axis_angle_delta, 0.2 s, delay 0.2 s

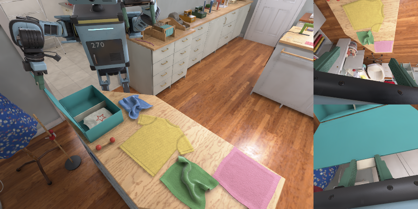R 629 -275 365, 17 -25 -95, 83 55 0, 40. L 590 230 596, 48 9 -87, -17 98 1, 110. Base. Camera 1327 140 818, -70 15 -70, 21 98 0

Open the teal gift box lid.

right position: 0.7 -1.1 -0.4; rotation: -0.96 0.20 -0.21 0.4; gripper: 3.7
left position: 0.1 -0.1 0.0
base: 0.0 0.0 0.0
